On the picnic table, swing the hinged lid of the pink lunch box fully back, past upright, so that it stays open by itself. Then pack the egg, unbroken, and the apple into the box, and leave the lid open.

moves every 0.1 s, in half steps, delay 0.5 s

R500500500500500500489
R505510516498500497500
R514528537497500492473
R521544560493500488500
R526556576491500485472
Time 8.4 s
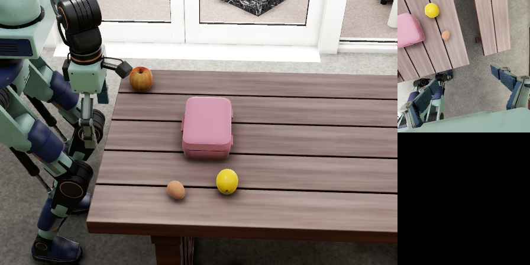C542 R444709490500600500493500400138e404607562

R529558584491498482500
R529560584493498481473
R529562584496498478500
R530562585497498477472
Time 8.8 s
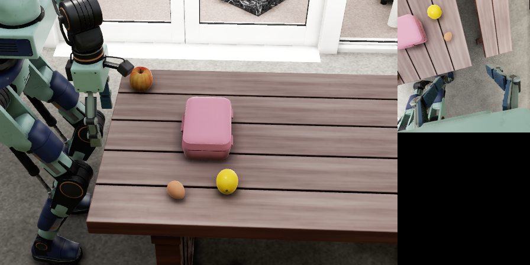C542 R447713496504600498493498400114e403605564

R531560582498498474500
R528562582499498473472
R527562580501498472500
R529562584503496468473
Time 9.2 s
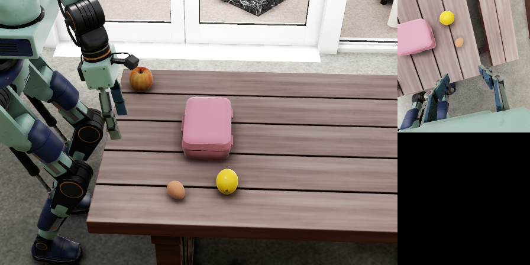C542 R453727514518598491493492401080e401599572

R532560584503496465500
R534556583505498461475
R535554581507498459500
R533552578508498461483
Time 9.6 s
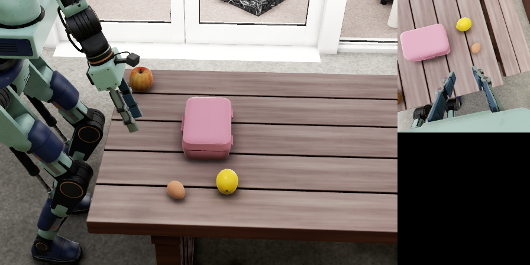C542 R461742535539592489493491401041e394602563

R529546566507498467500
R522538551505500474500
R513522530502500483500
R505510514
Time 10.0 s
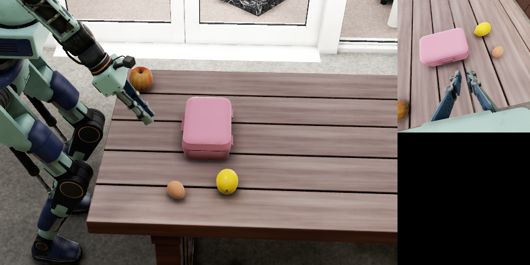C542 R467754551559580491493495400011e382620541

hold
R500502500502500499500
hold
hold
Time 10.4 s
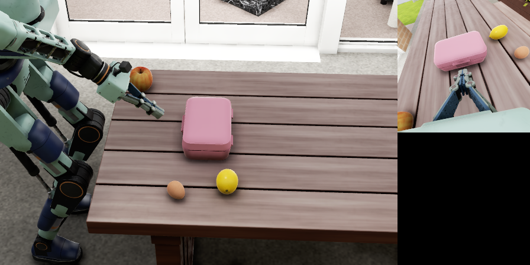C542 R473763565576565494493500400000e373658524

R509514498
R525538496
R535554496
R539558498e538558496
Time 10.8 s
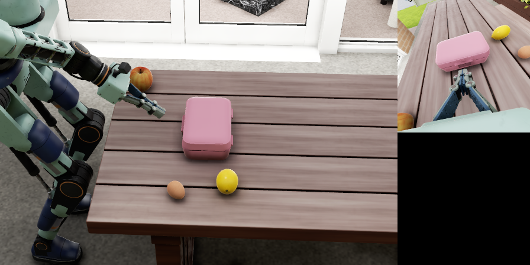C542 R473763565576564495493500400000e372660524

R536544497e536544500
R533524497e531520501
R529506498e527502502
R524492499e522492503
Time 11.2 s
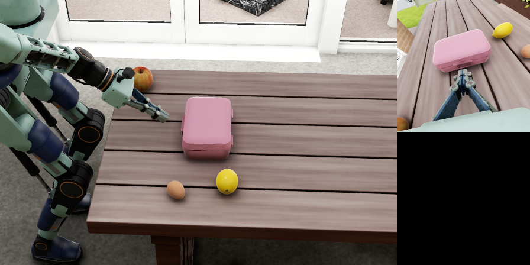C542 R477771564577564495493500400000e376667523

R516482498e511482501
R507472499e507472502
R506462501e505462504
R510450500e508452507
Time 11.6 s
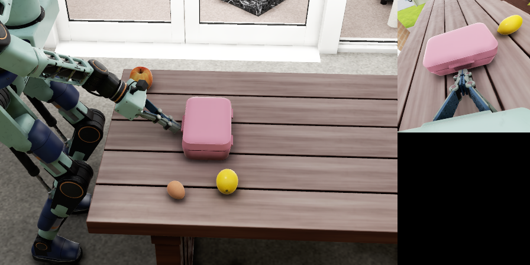C542 R485777564577564495493500400000e383673523

R517444499e509444508
R526440500e518438514
R536438497e523436517
R542442498e525440519
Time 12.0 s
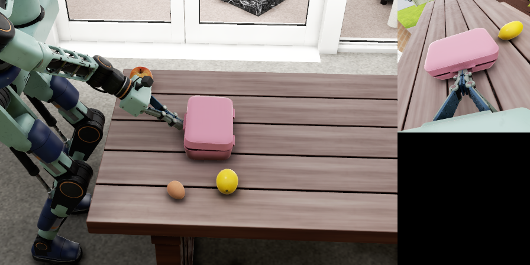C542 R487771564576564495493500400000e385667524

R548446496e530446522
R555450496e534450524
R560458496e540460525
R563464497e542468525
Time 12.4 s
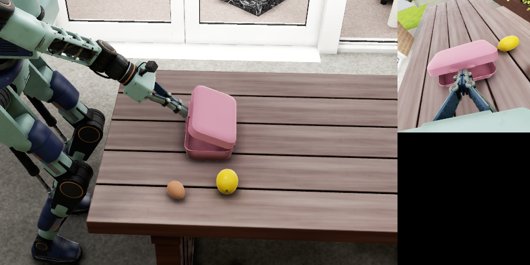C542 R493758563576564495493500400000e389654527

R565474495e545478526
R569480495e547484525
R566488497e548494523
R556494497e542500518
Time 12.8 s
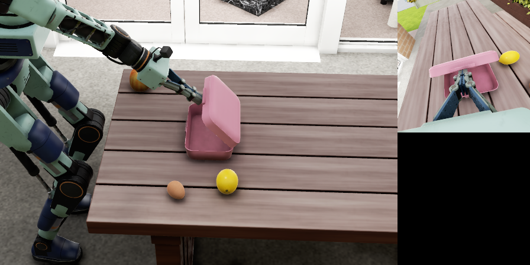C542 R503748563576564495493500400000e394645530

R539498498e530502512
R516500498e511502504
Re500502500
hold
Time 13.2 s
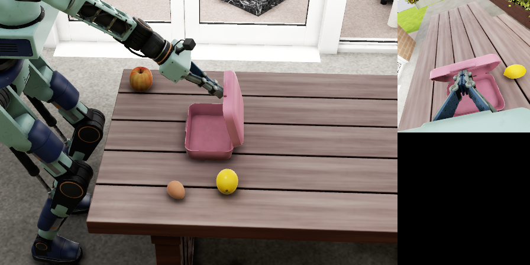C542 R519743561576564495493500400000e407639537

hold
R488506481508508504510
R475514464517516509509
R470516455524518512500
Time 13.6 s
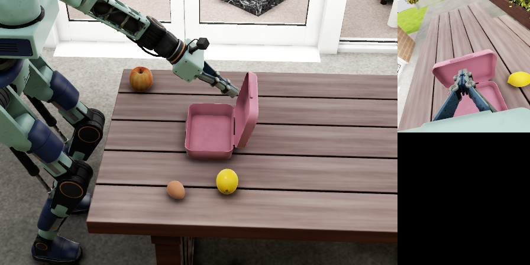C542 R525742561576564495493500400000e411639539

R469516453527520515503
R467518447525520516500
R466518450523518517507
R465520449523518520500
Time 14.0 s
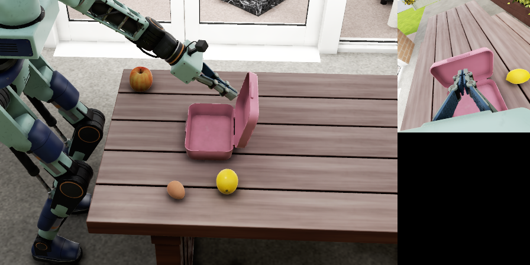C542 R523743558575566494489504401006e410638539

R465520449522518521505
R466518446518520524500
R466516446515518526511
R466516443514518527500
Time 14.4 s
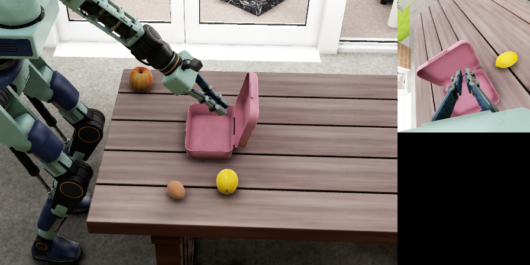C542 R514748546565576498471523407015e408631542

R462518441510518530517
R460520442506518531500
R462522444504518532517
R460522442503518533500
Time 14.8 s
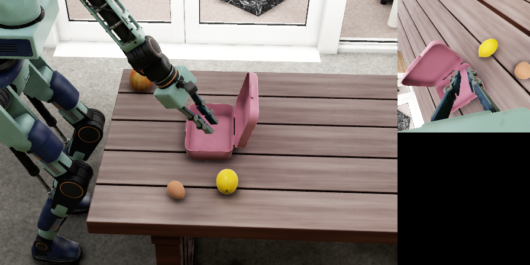C542 R507751536554584502456530415021e416625551

R464520444500518533515
R464520447497520532500
R465520449498518530511
R470516455497516525500
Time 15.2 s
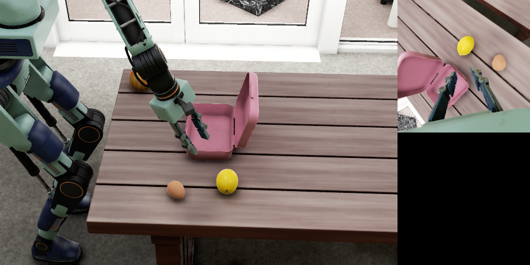C542 R498756522532595504437525426048e433627564

R476512466497512520500
R487508483499508511500
R495504494498502504500
hold
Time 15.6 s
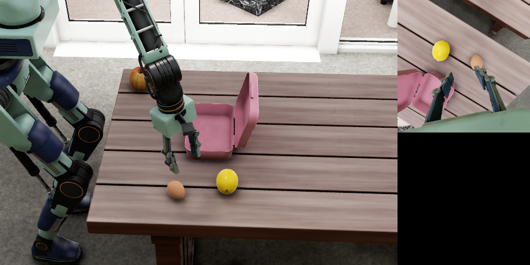C542 R491759511512599502425510435065e441635567

hold
R500524500500500500497
R498548501500500500494
R498564501
